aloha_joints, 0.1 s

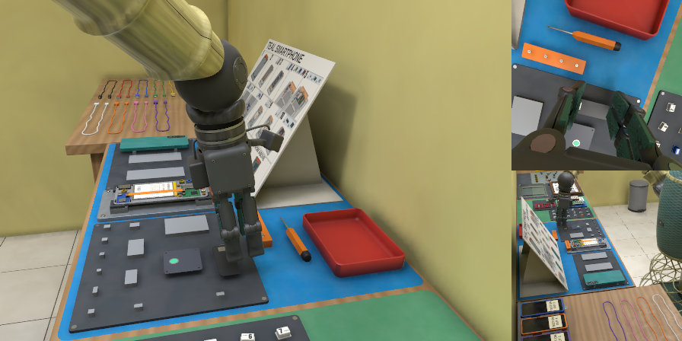R joints 142 27 32 110 -58 -51 54, 732 -170 46, 16 -1 -99, -7 -100 0, 46. Torso joints 419. Camera 603 -649 359, 28 88 -39, 96 -29 2
[2.481, 0.479, 0.558, 1.912, -1.010, -0.896, 0.950, 0.41, 0.419]

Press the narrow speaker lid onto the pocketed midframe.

[2.497, 0.475, 0.543, 1.942, -1.067, -0.845, 1.001, 0.06, 0.419]
